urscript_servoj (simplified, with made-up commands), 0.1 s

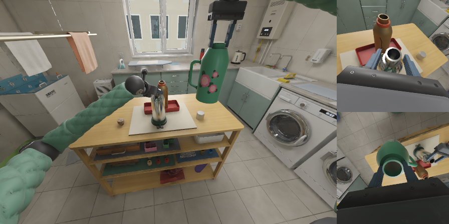R joints 132 53 -98 106 -59 107 -119, 638 -284 533, 0 0 -100, 9 100 0, 51. L joints 63 31 -54 117 40 -70 -142, 811 -32 265, 71 -49 -50, -57 -82 0, 60. Torso joints 646. Base. Head -8 35. Camera 151 -15 571, 81 -11 -58, -14 -99 0
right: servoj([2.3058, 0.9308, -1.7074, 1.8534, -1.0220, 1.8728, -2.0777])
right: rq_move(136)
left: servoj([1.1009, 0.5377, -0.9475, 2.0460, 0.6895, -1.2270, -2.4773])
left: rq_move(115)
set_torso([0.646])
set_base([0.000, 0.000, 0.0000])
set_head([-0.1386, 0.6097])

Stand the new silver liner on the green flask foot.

right: rq_move(158)
left: servoj([1.1076, 0.5652, -0.9219, 2.0989, 0.7193, -1.2644, -2.4671])
left: rq_move(83)
set_base([0.000, 0.000, -0.0001])
